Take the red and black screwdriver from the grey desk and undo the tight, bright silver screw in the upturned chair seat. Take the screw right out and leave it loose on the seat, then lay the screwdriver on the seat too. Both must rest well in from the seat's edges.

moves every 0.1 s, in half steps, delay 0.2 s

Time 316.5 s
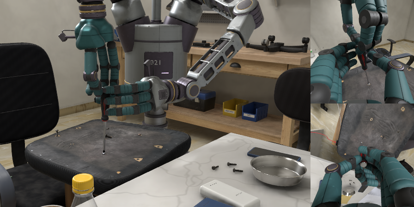C514 R453563555505600506519493598012t500484726i537498729m500524735r463521733e412442649 L460573556417501444445515582042t500536732i537466735m500466735r463466734e598502660

Lt500499500m500502500r500502500
L504498499t500496500i500501500m500505500r500505500
R491554511 L510498496i500501500m500505500
Lt500496500i500500501m500505500r500505500
Lt500496500i500499500m500505500r500505500
Lt500501500m500505500
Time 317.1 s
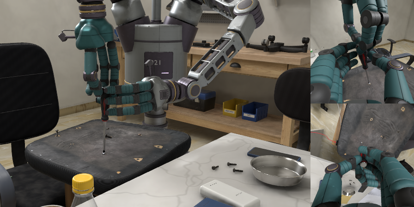C514 R453563555506600506519493598012t500484726i537498729m500524735r463521733e412443649 L461573556417501444445514582034t500533732i537466735m500471735r463471734e599502660

Lt500501500m500505500r500505500
Lm500500499r500505500
hold
Lm500499500r500505500
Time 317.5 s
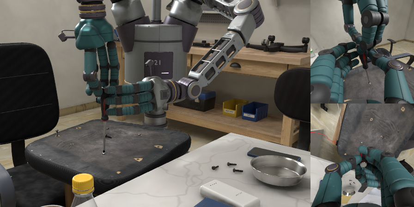C514 R453563555506600506519493598012t500484726i537498729m500524735r463521733e412443649 L461572556417501444445515582032t500534732i537465735m500474735r463477734e599502660

Lr500505500
hold
Lr500505500
Lr500505500
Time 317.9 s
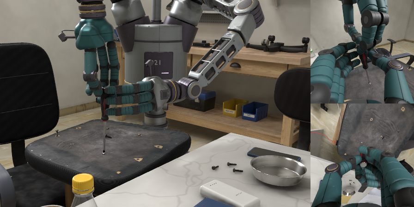C514 R453563555506600506519493598012t500484726i537498729m500524735r463521733e412443649 L461573556417501444445515582033t500534732i537465735m500473735r463482734e599502660

Lr500505500
Lt500496499i500502499m500503499r500501499
Lt500486495i500507498m500508497r500505497
Lt500477492i500512497m500512496r500510495
Lt500473489i500513496m500514495r500514494
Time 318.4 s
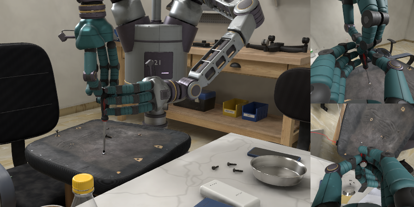C514 R453563555506600506519493598012t500484726i537498729m500524735r463521733e412443649 L461573556417501444445515582032t500534732i537466734m500474735r463485735e599502660

Lt500478492i500509497m500512496r500512495
Lt500480493i500509498r500511496
Lt500477491i500510497m500513496r500513495
Lt500474490i500512497m500515495r500514494
L501502499t500477491i500510497m500513496r500513495
L500504500t500480493i500509498m500512497r500511496
L500508500t500477491i500510497m500513496r500513495
